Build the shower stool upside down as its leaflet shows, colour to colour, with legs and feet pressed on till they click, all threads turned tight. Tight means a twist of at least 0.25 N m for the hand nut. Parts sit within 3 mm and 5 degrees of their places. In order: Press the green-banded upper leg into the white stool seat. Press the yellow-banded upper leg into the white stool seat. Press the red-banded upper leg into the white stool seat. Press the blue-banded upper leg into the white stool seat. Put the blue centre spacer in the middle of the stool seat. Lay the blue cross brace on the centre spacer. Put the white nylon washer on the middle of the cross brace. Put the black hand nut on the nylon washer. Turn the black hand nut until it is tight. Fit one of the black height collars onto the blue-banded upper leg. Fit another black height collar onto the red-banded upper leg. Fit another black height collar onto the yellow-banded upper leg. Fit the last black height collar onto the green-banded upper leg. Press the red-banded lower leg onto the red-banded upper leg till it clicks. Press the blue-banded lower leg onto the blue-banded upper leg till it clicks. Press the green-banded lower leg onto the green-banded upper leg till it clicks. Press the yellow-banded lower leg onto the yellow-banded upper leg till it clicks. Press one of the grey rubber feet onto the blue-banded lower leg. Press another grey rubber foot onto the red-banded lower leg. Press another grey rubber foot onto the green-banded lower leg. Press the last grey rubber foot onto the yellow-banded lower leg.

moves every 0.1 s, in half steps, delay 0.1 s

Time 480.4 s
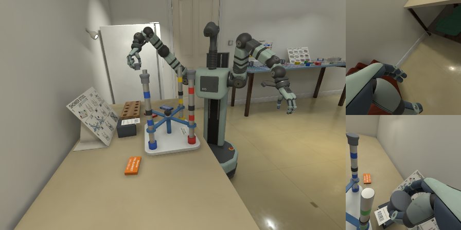C523 R447529515530591471429501429029t513519604i520560605m506561605r492536547e485515594 L645591461501600501478500598057t513496604i520426605m505426605r492466555e611505536

R555476456500482500500
R532514476499488498500
R509528496
hold
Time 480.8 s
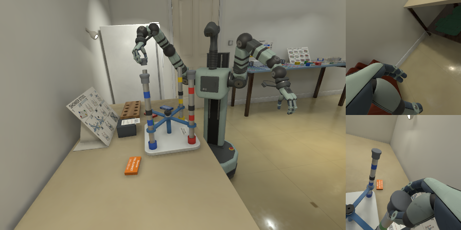C523 R458524505533591475439500420029t513519604i520560605m506561605r492536547e493515583 L646591461500600501478499598057t513496604i520426605m505426605r492466555e611505536

R501502504500500500500
hold
hold
hold
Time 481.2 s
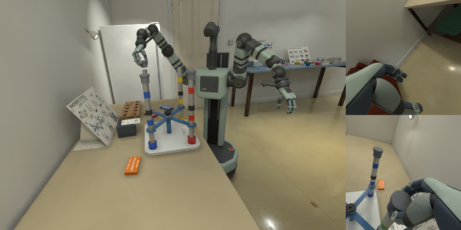C523 R458526506534591475440500420029t513519604i520560605m506561605r492536547e491515585 L645591461500600501478499598057t513496604i520426605m505426605r492466555e611505536

hold
Rt500509498
R499500506
hold
R499500506
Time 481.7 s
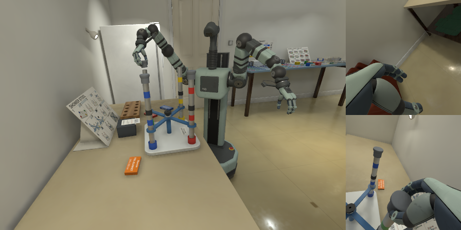C523 R458526506534591475440500420029t513519604i520560605m506561605r492536547e491515585 L645591461500600501478499598057t513496604i520426605m505426605r492466555e611505536

R501500504
hold
hold
R502500503501500502500
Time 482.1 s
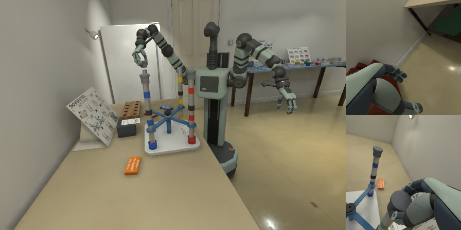C523 R458526506534591475440500420029t512519604i520560605m506561605r492536547e491515585 L645591461500600501478499598057t513496604i520426605m505426605r492466555e611505536

R502502503
R502504503501500504500
R502504503501500504500
hold
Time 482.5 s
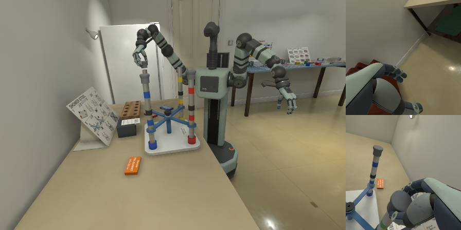C523 R458527506532591475440499420030t512518604i520560605m506561605r492536547e490515586 L645591461500600501478499598057t513496604i520426605m505426605r492466555e611505536

R502504503502500503500
R502504503
R502504503501500504500
R502504503
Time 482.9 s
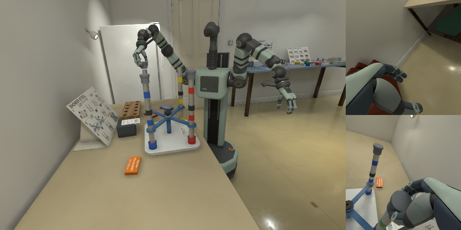C523 R458528506530592476440499420030t512518604i520560605m506561605r492536547e490515587 L645591461500600501478499598057t513496604i520426605m505426605r492466555e611505536

R501506504499500503500
R501508504501500502500
R502510503
R501510502
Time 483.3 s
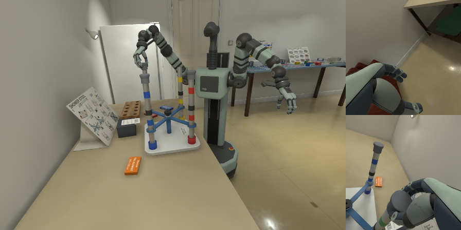C523 R458529507529593477440498420030t512518604i521560605m506561605r492536547e489515589 L645591461500600501478499598057t513496604i520426605m505426605r492466555e611505536

R501510502
hold
hold
hold
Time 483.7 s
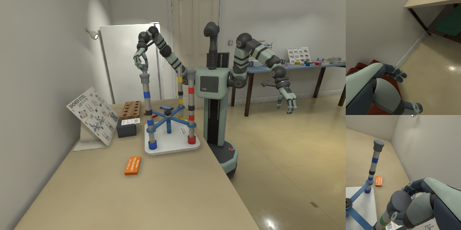C523 R458531506529593477440498420030t512518604i521560605m506561605r492536547e487515590 L645591461501600501478499598057t513496604i520426605m505426605r492466555e611505536

hold
Rt502511498i499496499
hold
R504500502
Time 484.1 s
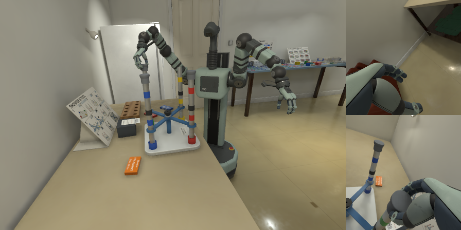C523 R458531506529593477440499420031t513518604i520561605m506561605r492536547e487515590 L645591461500600501478499598057t513496604i520426605m505426605r492466555e611505536

hold
hold
hold
R499506503t501518496i499491499m499491497r500500501
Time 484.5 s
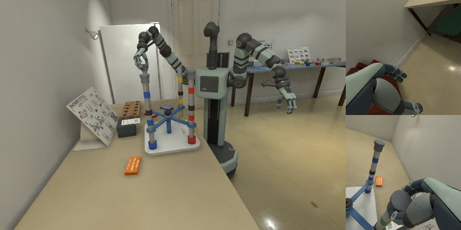C523 R458531506529593477440498420031t513518604i520561605m505561605r492536547e487515590 L645591461500600501478499598057t513496604i520426605m505426605r492466555e611505536

R499524503t502529490i498485496m499485494
R498534504t503533487i498483495m499483493
R498528504t503533487i498482495
R501522504r500500499
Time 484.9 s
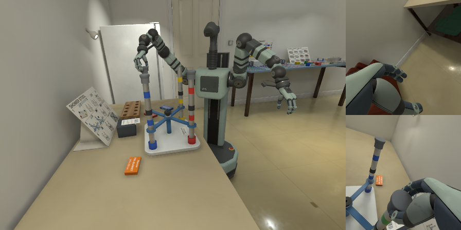C523 R458535506528593476440498420028t513519604i521560605m504560604r492536548e483517593 L645591461500600501478499598057t513496604i520426605m505426605r492466555e611505536

hold
R498522501m500483494
R498522501
hold
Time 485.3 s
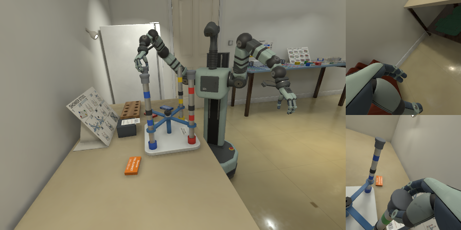C523 R458535507528593475440497420028t514520604i521561605m504561604r492536547e482517595 L646591461500600501478499598057t513496604i520426605m505426605r492466555e611505536

R498522501
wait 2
R498496501502500499500
R497494499503500498500
hold
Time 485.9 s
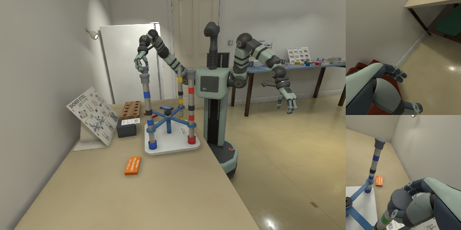C523 R458535507528593476440497420028t514520604i521561605m504561604r492536547e482517594 L645591461500600501478499598057t513496604i520426605m505426605r492466555e611505536

hold
hold
hold
hold
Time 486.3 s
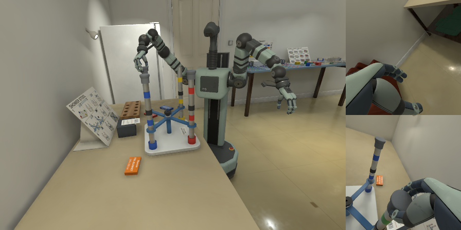C523 R458535506529593477440499420028t513520604i521560605m504560604r492536547e483517593 L645591461500600501478499598057t513496604i520426605m505426605r492466555e611505536

hold
hold
R499498503t503533486m501484494
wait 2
Rt502526491i497487497m500488496
R499496503t501509498i499496499m499496499
Rt499500500i500501500m499500500
Rt500499500m500501500
R501498504
Ri500501500m500501500
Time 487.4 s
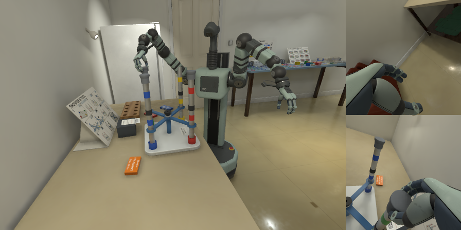C523 R457535506529593477440498420032t513517604i521562605m505562605r492536547e483517593 L645591461500600501478499598057t513496604i520426605m505426605r492466555e611505536

Rt500499500i500503500m500503500
Rt500493500i500507500m500507500r500499502
Rt499489499i499510499m500510500r500499504
Rt499489500i499510500m500511501r500500505
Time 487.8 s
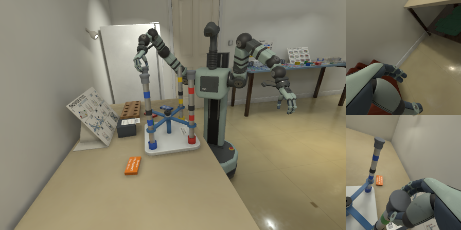C523 R457535506529593476440498420038t514515604i522565606m505565605r492536547e483517593 L645591461500600501478499598057t513496604i520426605m505426605r492466555e611505536

Ri499506500m500508500r500499505
R501498502m500503500r500499504
R501490502t500499500r500499503
R501480502m500498500r500499502
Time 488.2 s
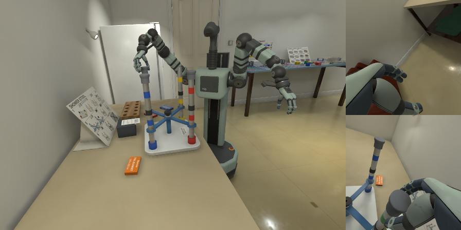C523 R457535506529593476440498420058t513504604i520574605m505576605r492534553e483517593 L645591461500600501478499598057t513496604i520426605m505426605r492466555e611505536

R502470503
R501464504500502500500r500500501
R491462511500506500500
R475468524498510501500
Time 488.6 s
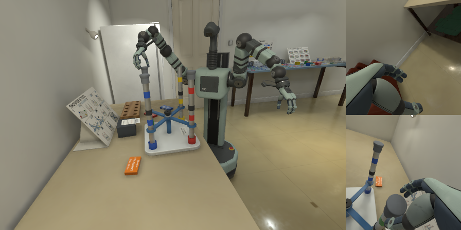C523 R457529507529593476440499420057t513504604i520574605m505574605r492534555e488515589 L645591461500600501478499598057t513496604i520426605m505426605r492466555e611505536

R451502542498518501500
R433540558499524498500e441510575
R423560568499528498500e428522591
R424562570498528501500
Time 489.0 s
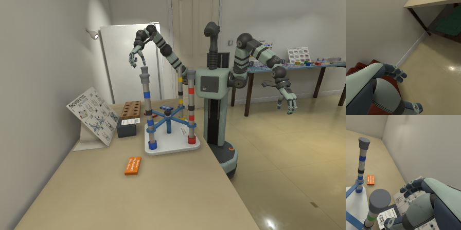C523 R448529514526593473431498428057t513504604i520574605m505574605r492534555e485515594 L646591461500600501478499598057t513496604i520426605m505426605r492466555e611505536

R426562566498528501500
R426562563500528500500
R426562563500528500500
R426562566500530500500
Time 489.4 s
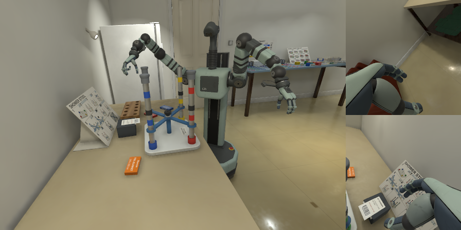C523 R432543527520592467418498443057t513504604i520574605m505574605r492534555e473522610 L645591461500600501478499598057t513496604i520426605m505426605r492466555e611505536

R426562566497530499500
R428560565497528499500
R425562564500528500500
R426560563500528500500e475546524
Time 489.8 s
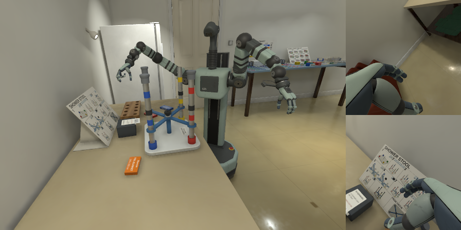C523 R416556540514592462408498462057t513504604i520574605m505574605r492534555e467530621 L645591461500600501478499598057t513496604i520426605m505426605r492466555e611505536

R425560564500528500500
R426562566498530501500
R426560563498528501500
R426562563498528501500
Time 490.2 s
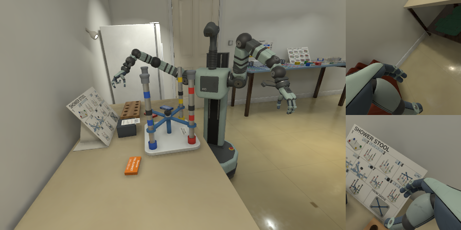C523 R400569552506591460402499481057t513504604i520574605m505574605r492534555e462539626 L645591461501600501478499598057t513496604i520426605m505426605r492466555e611505536

R426560563500528500500
R426562563500530500500
R426562563500530500500
R428560562498528501500
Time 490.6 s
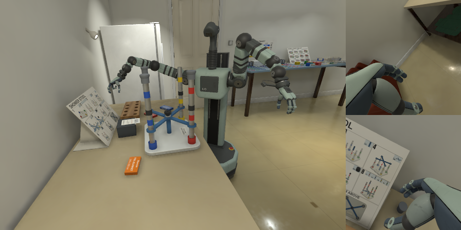C523 R383583565499591459400499502057t513504604i520574605m505574605r492534555e459546628 L645591461501600501478500598057t513496604i520426605m505426605r492466555e611505536

R426562563498528501500
R426562563498528501500
R428560562498528501500
R432556557500528500500
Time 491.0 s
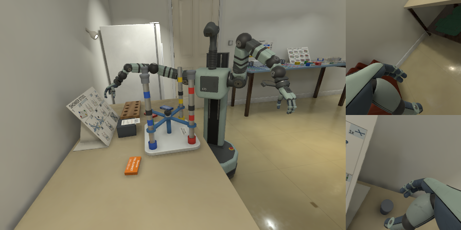C523 R367596578491591459402500522057t513504604i520574605m505574605r492534555e457551623 L645591461501600501478500598057t513496604i520426605m505426605r492466555e611505536

R447544542500522500500
R464530529498514501500
R484514515498508501500
hold
